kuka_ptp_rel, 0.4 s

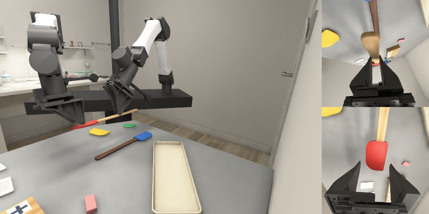R joints 13 45 63 61 85 71, 525 -131 132, 17 14 -97, 82 53 22, 72. L joints 39 23 109 2 89 -22, 448 -2 123, 54 -47 -69, 80 54 26, 18. Camera 1079 -9 346, -92 25 -30, 25 97 3

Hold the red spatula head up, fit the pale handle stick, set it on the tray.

R: PTP_REL {A1 -1.49, A2 -2.38, A3 -4.37, A4 5.04, A5 -0.30, A6 -1.63}
L: PTP_REL {A1 -2.46, A2 0.52, A3 -1.03, A4 0.02, A5 0.00, A6 0.92}
L: GRIP(8.4)
